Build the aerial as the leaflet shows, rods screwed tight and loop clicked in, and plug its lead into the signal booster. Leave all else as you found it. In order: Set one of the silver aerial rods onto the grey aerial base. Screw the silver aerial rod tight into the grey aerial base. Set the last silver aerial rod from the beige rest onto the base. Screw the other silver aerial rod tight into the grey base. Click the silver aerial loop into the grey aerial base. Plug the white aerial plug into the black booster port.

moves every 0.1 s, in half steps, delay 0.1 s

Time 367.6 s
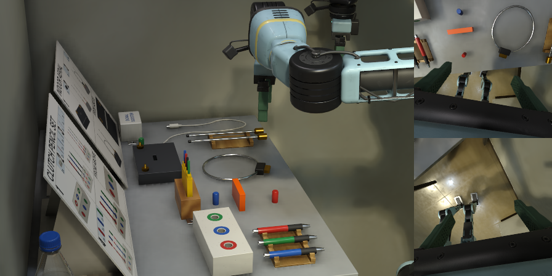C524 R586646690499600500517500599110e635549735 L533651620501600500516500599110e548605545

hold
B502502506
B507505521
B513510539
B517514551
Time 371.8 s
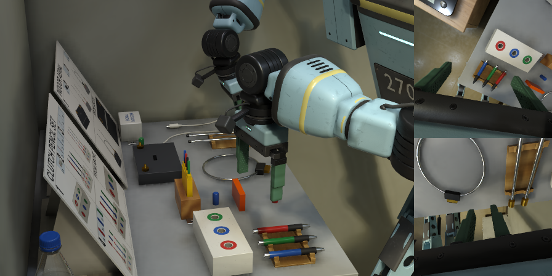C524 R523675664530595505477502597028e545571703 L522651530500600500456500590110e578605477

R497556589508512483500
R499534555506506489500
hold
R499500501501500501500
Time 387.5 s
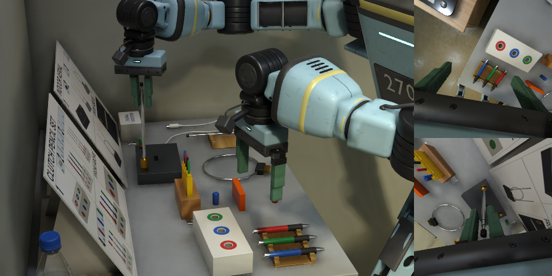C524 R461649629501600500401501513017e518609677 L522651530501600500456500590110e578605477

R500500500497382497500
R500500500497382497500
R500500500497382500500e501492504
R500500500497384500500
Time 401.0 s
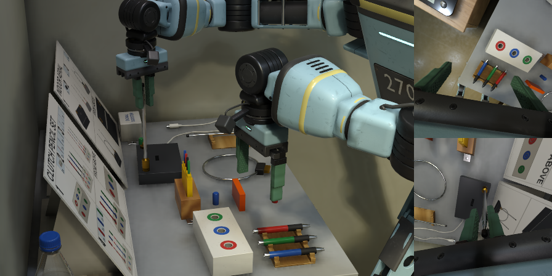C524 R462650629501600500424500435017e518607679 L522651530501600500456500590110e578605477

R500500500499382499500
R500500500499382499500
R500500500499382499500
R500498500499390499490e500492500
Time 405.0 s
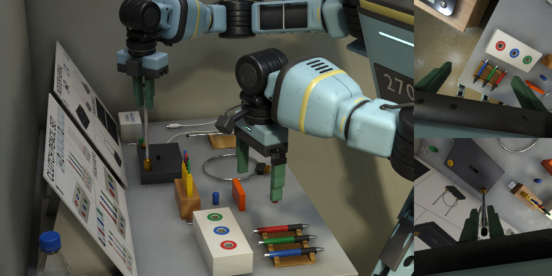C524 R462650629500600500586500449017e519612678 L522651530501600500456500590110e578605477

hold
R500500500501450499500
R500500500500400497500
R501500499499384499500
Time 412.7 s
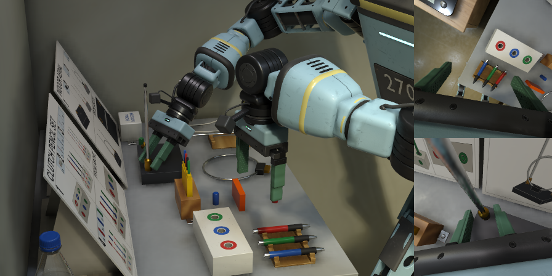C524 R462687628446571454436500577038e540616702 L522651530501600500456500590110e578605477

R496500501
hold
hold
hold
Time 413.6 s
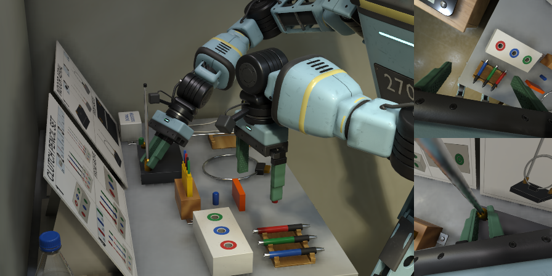C524 R461687628443571459442500581017e540616702 L522651530500600500456500590110e578605477

R499500501500534500500
R499500501500534500500
R500500500500536500500
R500500500500536500500
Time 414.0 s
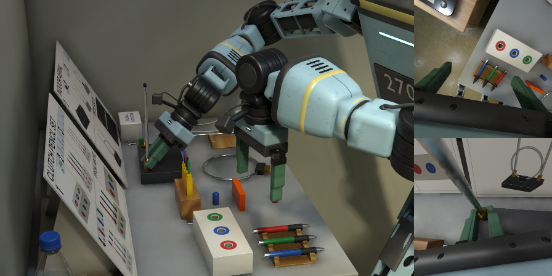C524 R461687629434571475464500593017e539620700 L522651530501600500456500590110e578605477

R500500500500536500500
R500498500500536500500
R500498500500536500500
R501498499501536501500
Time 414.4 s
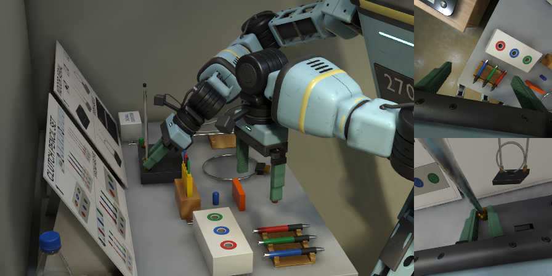C524 R460687629430571493490500599017e538626696 L522651530501600500456500590110e578605477

R501498499501532501500
R501498499500520500500
hold
hold
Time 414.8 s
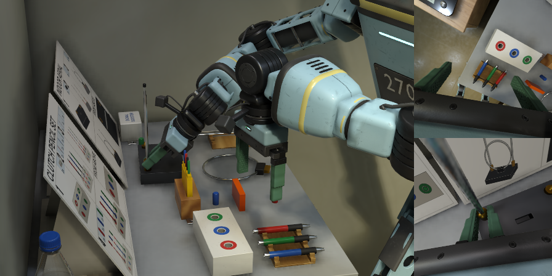C524 R461687629430571506508500600017e536631691 L522651530501600500456500590110e578605477

R501498499501502501513
hold
R501498499500500500500
hold
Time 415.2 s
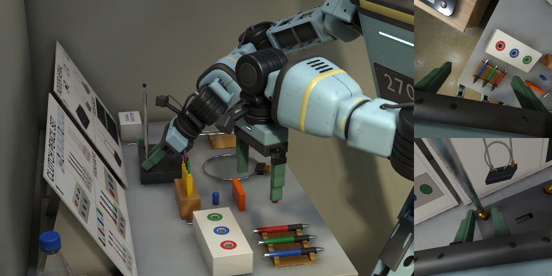C524 R461687629430571507509500600030e536632691 L522651529500600500456500590110e578605477

R506498503
R534482503500500494500
R568468505500498486500e507462530
R594476519501494470500e513444541
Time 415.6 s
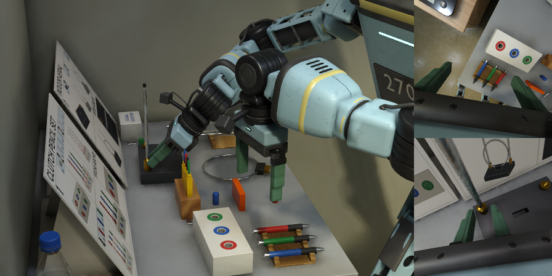C524 R466684629432573506509500600030e536630692 L522651530501600500456500590110e578605477

R604492540504492456500
R588502570502492449500
R569508596502492446500
R559508611502492446500
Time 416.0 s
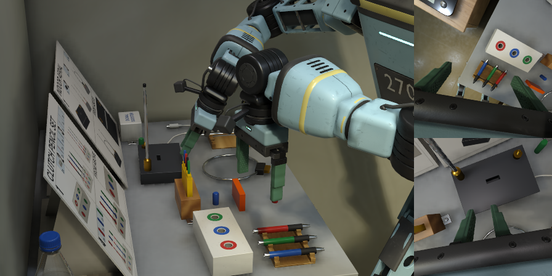C524 R485683640458590504502496600030e541616703 L522651529501600500456500590110e578605477

R560506613501492448500
R568504611499492446500
R575504607501492445500
R579502605502492446500
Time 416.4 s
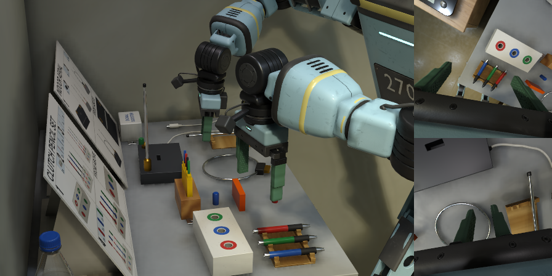C524 R499684664495600504494496600030e550598711 L522651530501600500456500590110e578605477

R580500604501492448500
R582500605501492448500
R576498597502492452500
R547498560503496469500
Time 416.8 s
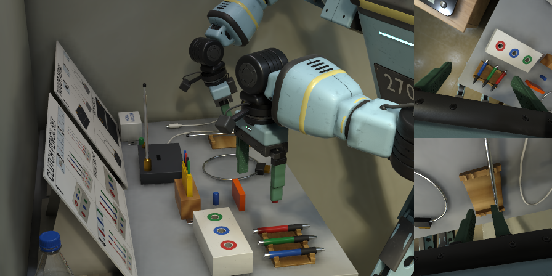C524 R517684686533594506486499599030e554589713 L522651530501600500456500590110e578605477

R516498521501498487500
hold
hold
hold
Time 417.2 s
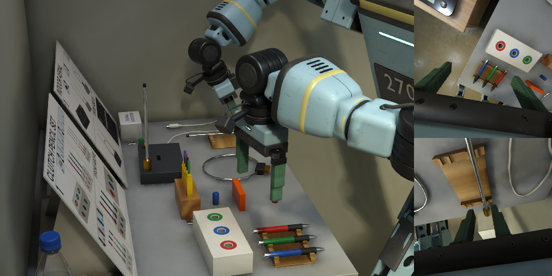C524 R521684691541591507484500599030e554589713 L522651529501600500456500590110e578605477

hold
R499500501
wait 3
R503528503500504500496
R503554506500506500500
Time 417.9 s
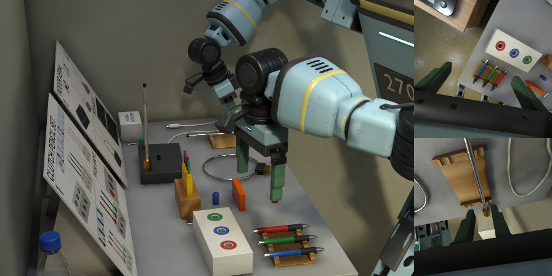C524 R520685691541591507485500599030e554589713 L522651530501600500456500590110e578605477

R501558504
R500544503
R501526501
R501512499
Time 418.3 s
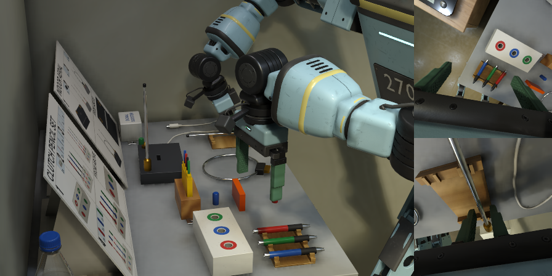C524 R521696692542591506487500599026e551595712 L522651530501600500456500590110e578605477

hold
R500500500
R500500500500500500474
R500500500
hold
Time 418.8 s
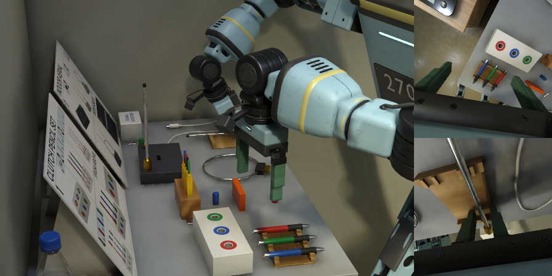C524 R521697692542591506487500599026e551596712 L522651530501600500456500590110e578605477

hold
hold
hold
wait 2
R499470499499500501500
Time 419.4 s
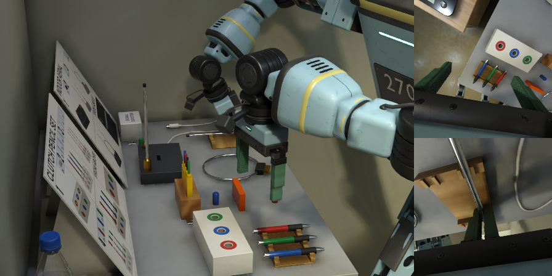C524 R521697692542591506487500599007e551596712 L522651530501600500456500590110e578605477

R494440497499500504500
R483432492497500517500e526446508
R470440482496502530500e535444510
R456446474493502541500
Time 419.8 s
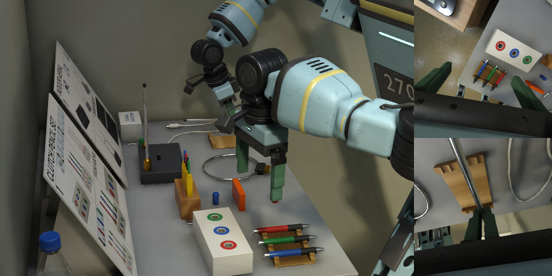C524 R518685691533594505487500599007e554588713 L522651529501600500456500590110e578605477

R446450469493500550500
R440454467493500552500
R437462464493500552500
R433474460492500554500
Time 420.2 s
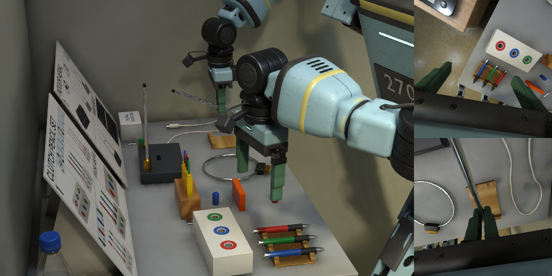C524 R506674684497600500487499599007e563577714 L522651529501600500456500590110e578605477

R430484460492500554500
R427492457493500552500
R429496455493500550500e496542510
R432496455493500550500e494554511
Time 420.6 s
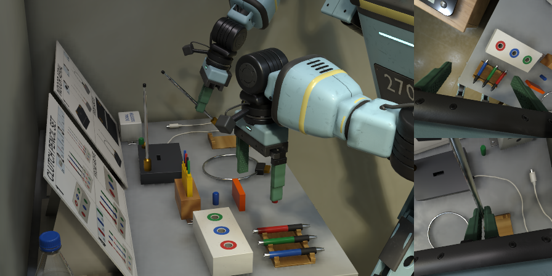C524 R491671675459591495487500599007e565576715 L522651530501600500456500590110e578605477

R433494457493500550500
R436496457495500548500
R435496458495500548500
R435492458495500548500
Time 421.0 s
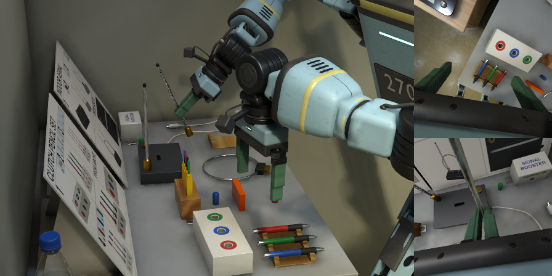C524 R477670665430571491487500599007e562587716 L522651530501600500456500590110e578605477

R433492457493500550500
R440492461493500547500
R467494476496500527500
hold
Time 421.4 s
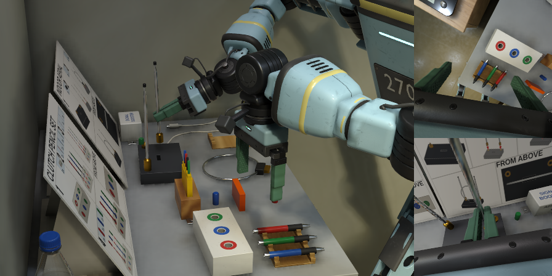C524 R465668657411543488487501599007e553598713 L522651529501600500456500590110e578605477

hold
hold
R486502509
R472502514
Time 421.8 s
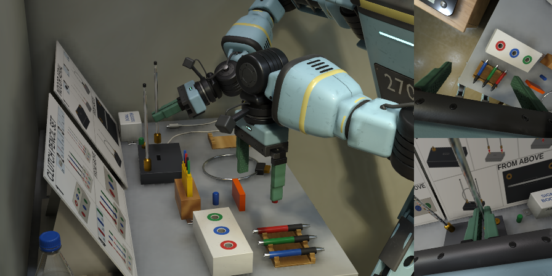C524 R464668657410543488487500599007e552599712 L522651530500600500456500590110e578605477

R468502516
R472502514
R476504513
R482506510
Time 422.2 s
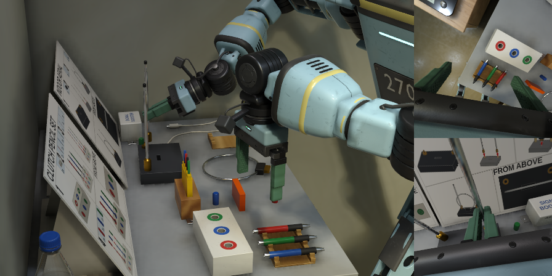C524 R458668660410542488487500599007e551600712 L522651530501600500456500590110e578605477

R492504506
R497502503
hold
hold
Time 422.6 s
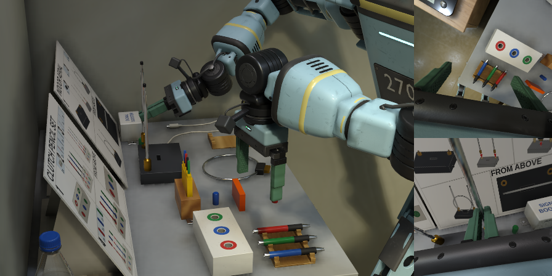C524 R456669662410543488487500599007e550601711 L522651530501600500456500590110e578605477

hold
R501504499
R501508499
R500512500
R501512501
R501510499
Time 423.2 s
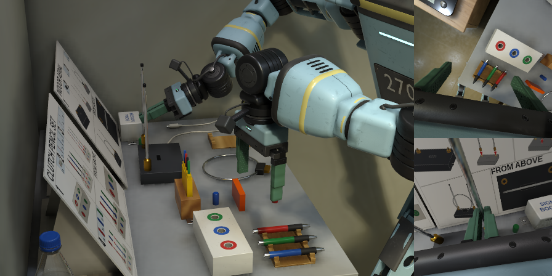C524 R456671661410543488487500599007e549602711 L522651530501600500456500590110e578605477

R501508499501500501500
hold
hold
R500500500500500500500
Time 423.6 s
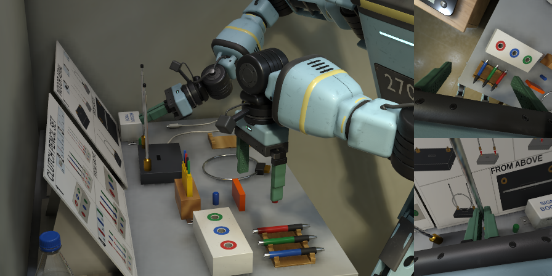C524 R456671661410542488487500599007e549602711 L522651529500600500456500590110e578605477

hold
hold
hold
R500500500500500500523
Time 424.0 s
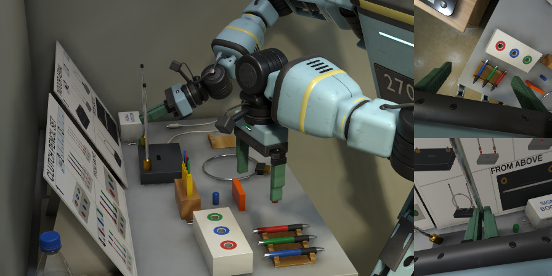C524 R456671661410542488487501599007e549602711 L522651530501600500456500590110e578605477

hold
hold
hold
hold
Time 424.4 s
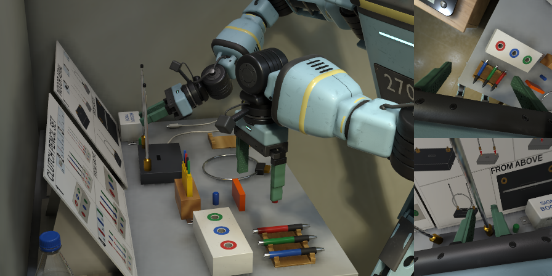C524 R456671661410542488487501599030e549602711 L522651530501600500456500590110e578605477

R501488501503500491500
R503472503504500479500
R504458501504500473500
R507456499504500473500
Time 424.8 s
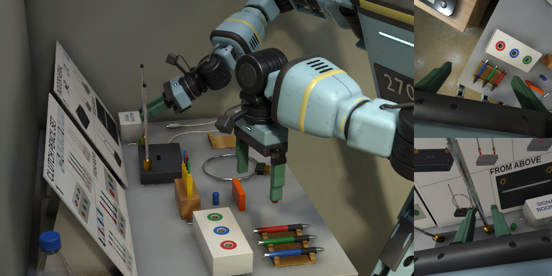C524 R456667662414551489488500599030e551600712 L522651530501600500456500590110e578605477

R506456500504500473500
R506456500503500472500
R507454501504500470500
R507456501505500466500
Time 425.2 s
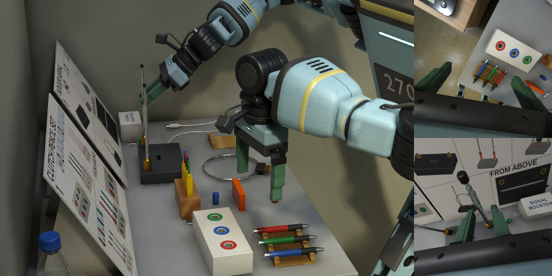C524 R458657662426567491488500599030e554595713 L522651530501600500456500590110e578605477

R504456501505500458500
R503468497507498450500
R501484496507498448500
R499496496507500450500
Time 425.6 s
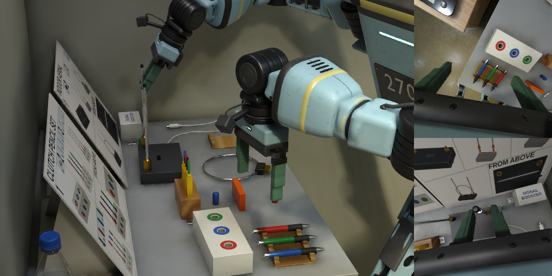C524 R459649662451587494487500599030e549597711 L522651530500600500456500590110e578605477

R497500500508500449500
R497500500508500449500
R497496500509500450500
R499496499507500462500
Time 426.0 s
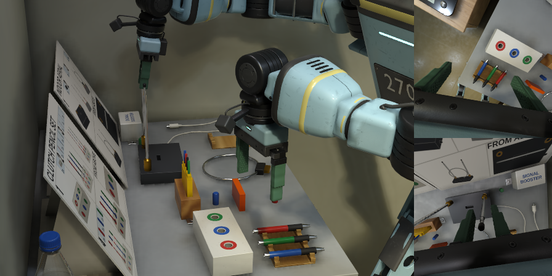C524 R458648662487599498487501599030e535604700 L522651530501600500456500590110e578605477

R500498500504500482500
R501502501
hold
hold
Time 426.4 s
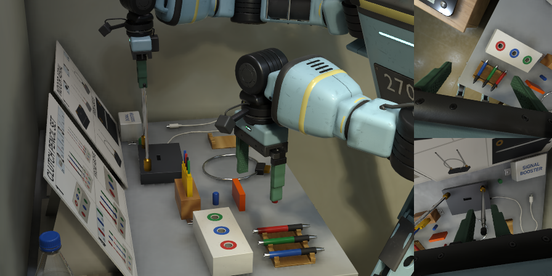C524 R459648662500600500486500599030e527606692 L522651530500600500456500590110e578605477

hold
hold
R497500500
hold
hold
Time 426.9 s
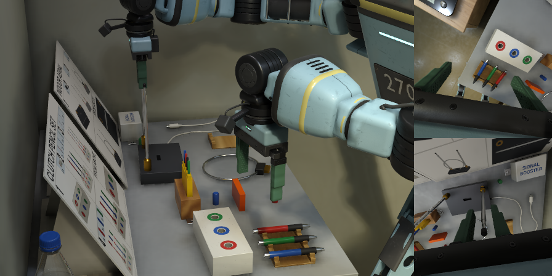C524 R458648662500600500486500599030e527606692 L522651530501600500456500590110e578605477

R500500500
hold
R500500500500494500492
R500502500499458499500
R500502500499420499500
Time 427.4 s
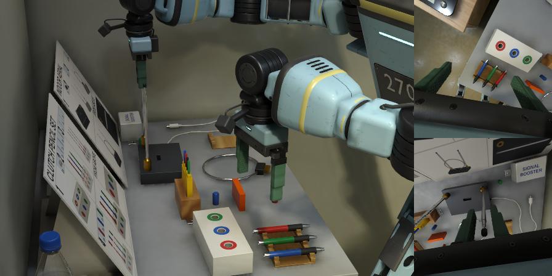C524 R458648661500600500481500598022e527606692 L522651530501600500456500590110e578605477

R501502501499402499500e504492504
R501500501499398499500
R500500500499398499500
R500502500499398499500
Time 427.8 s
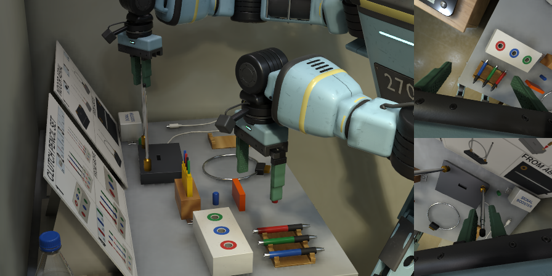C524 R458648662501600500420501560022e527605692 L522651530500600500456500590110e578605477

R500502500497398500500
R500502500497398500500
R501502501499398499500
R500502500500400500500
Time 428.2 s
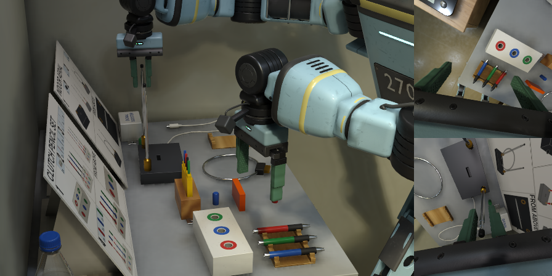C524 R458649662500600500401500487022e528605692 L522651530501600500456500590110e578605477

R500502500500398500500e500492503
R500500503499406499486
R499498501499442499500
hold
